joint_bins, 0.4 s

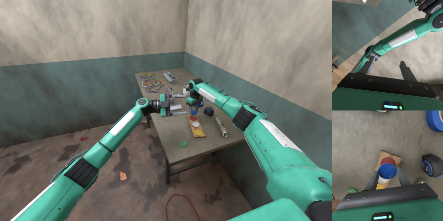R joints 74 33 -68 47 71 -96 -8, 756 -405 897, -9 -3 -100, 34 -94 -1, 53. L joints 57 -2 -53 66 129 -56 59, 600 -248 1095, -29 -95 9, 68 -14 72, 74. Torso joints 640. Camera 140 -25 1444, 76 -21 -61, -27 -96 0

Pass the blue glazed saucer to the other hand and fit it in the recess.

119 124 128 120 125 139 123 105 128 128 128 128 128 128 128 172 128
